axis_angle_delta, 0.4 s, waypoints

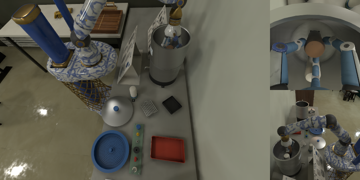R 594 30 1048, 0 -16 -99, -90 44 -7, 44, tips 0 -32 146, 29 12 146, -22 15 143. Camera 478 -577 1593, -11 48 -87, 99 10 -7

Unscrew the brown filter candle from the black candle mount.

position: -0.2 -0.2 -0.2; rotation: -0.01 0.19 0.98 31.2; gripper: 2.8; thumb: 0.0 1.8 -0.7; index: -1.9 -1.0 -0.9; middle: 1.0 -1.2 -0.4
